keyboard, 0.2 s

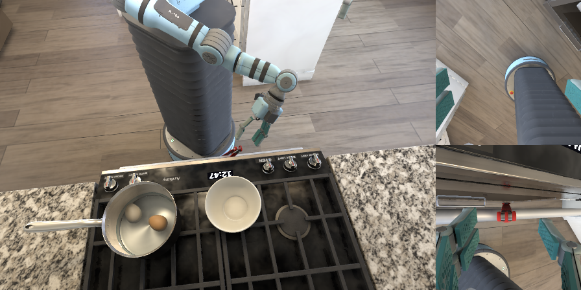R 86 740 439, -47 79 -39, -84 -54 -8, 70. L 395 458 731, 0 100 0, -63 0 -78, 120. Camera 905, -2 87 48, 100 3 0

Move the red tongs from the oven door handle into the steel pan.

R> a9 f16 s1 x13
